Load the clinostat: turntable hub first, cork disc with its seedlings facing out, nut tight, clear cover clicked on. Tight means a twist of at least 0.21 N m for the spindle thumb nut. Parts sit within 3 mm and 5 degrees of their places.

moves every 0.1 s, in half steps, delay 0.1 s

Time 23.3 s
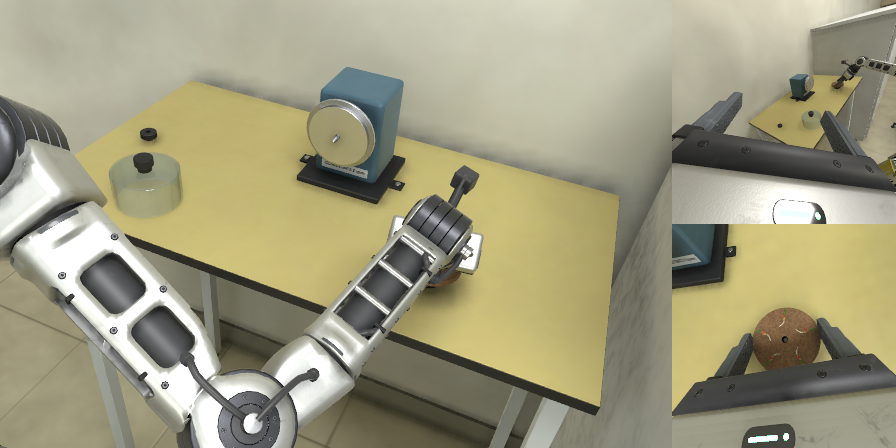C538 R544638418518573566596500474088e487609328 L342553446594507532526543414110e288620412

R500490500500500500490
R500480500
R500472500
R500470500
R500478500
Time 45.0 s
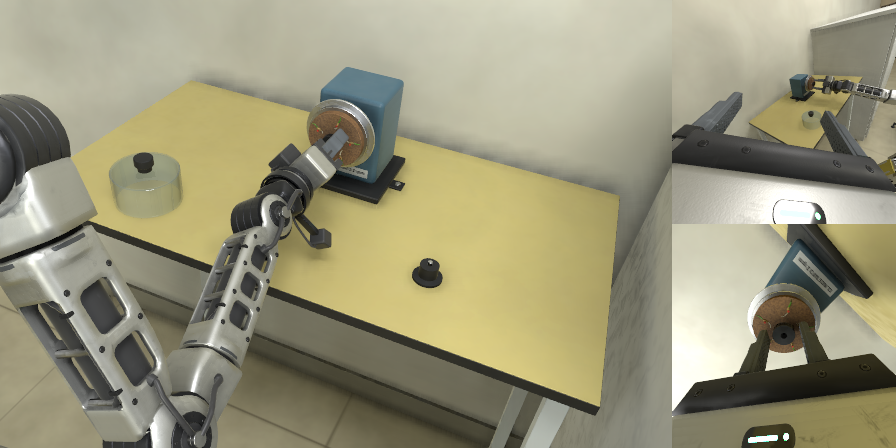C538 R507617457540500592458589518042e470630337 L342553446594507532526543414110e288620412

R500500500458500401500
R500500500457500402500
R500500500457500402500
R500500500457500402500
R500500500458500401500
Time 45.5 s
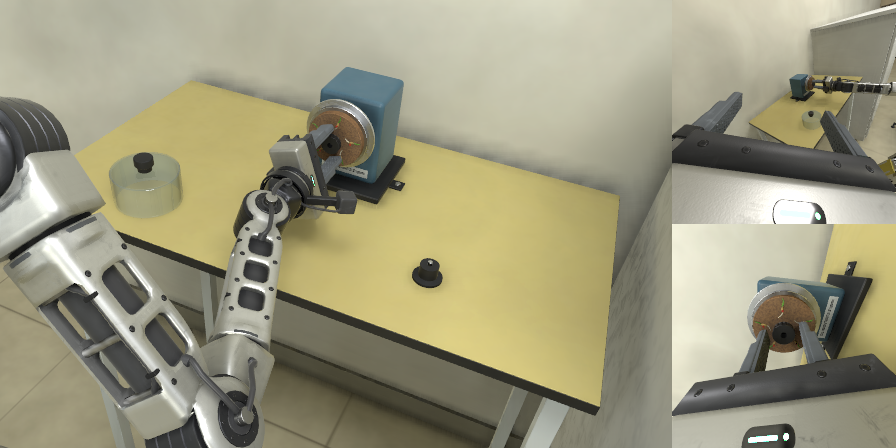C538 R507617457540500592538591483042e479622335 L342553446594507532526543414110e288620412

R500500500458500401500
R502500501457500402500
R500500500457500402500
R500500500462500410500
R500500500468500424500
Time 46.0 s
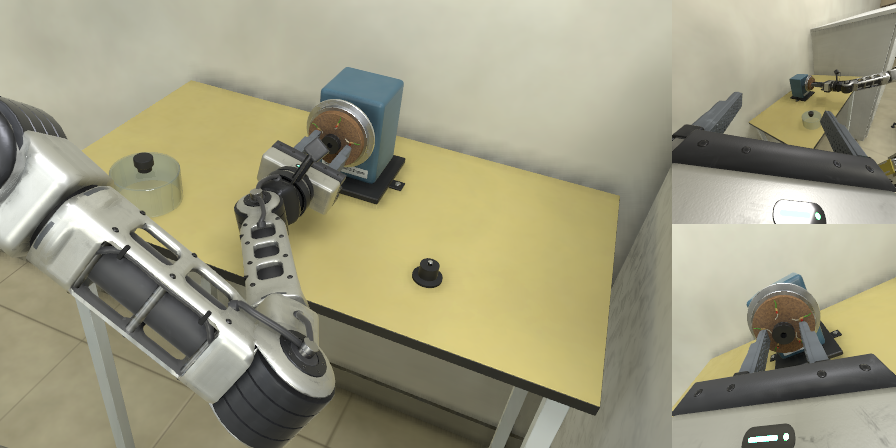C538 R507617457540500592591513461042e494606336 L342553446594507532526543414110e288620412

R500500500478500448500e530454520
R500500500490500477500
hold
hold
R500498500500500500500
hold
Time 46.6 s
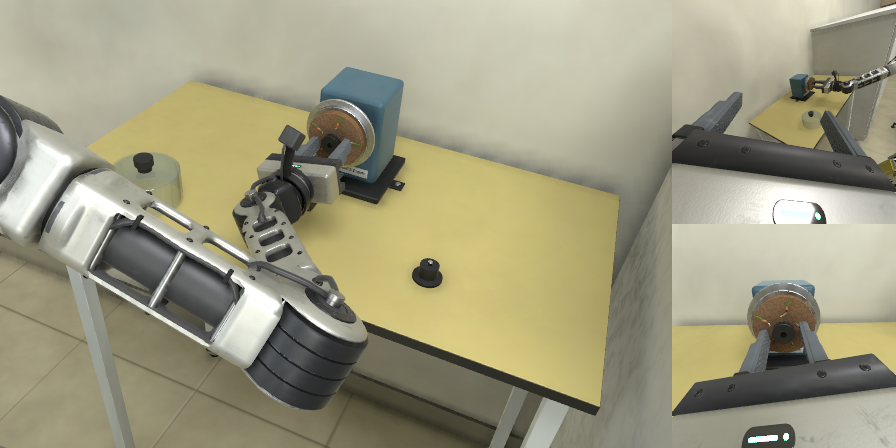C538 R507617457540500592590479461042e501596339 L342553446594507532526543414110e288620412

R500500500
R500500500500500500460
R500500500500500500460
R500500500500500500471
hold
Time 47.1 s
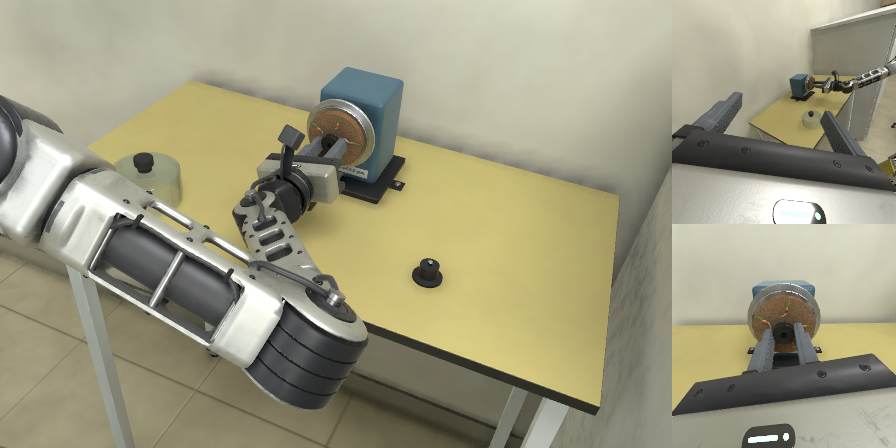C538 R507617457540500592590479461028e501596339 L342553446594507532526543414110e288620412

R500500500506500514500
R500500500517500541500
R502500501529500565500
R502500501537500585500
R502500501541500594500
